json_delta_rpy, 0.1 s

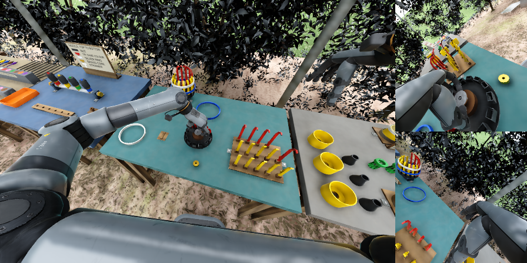R 511 -327 380, 0 0 -100, 100 0 0, 96, tips 17 -13 122, 29 106 123, 6 107 125, -18 107 121. L 521 49 86, 0 -3 -100, 18 98 -3, 18, tips 17 -22 108, 26 -69 109, 6 -44 70, -13 -41 62. Base. Camera 124 8 617, 61 7 -79, 11 -99 0

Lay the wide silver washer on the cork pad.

{"left": {"position": {"x": 0.1, "y": -0.1, "z": -2.4}, "grip": 0.17}}
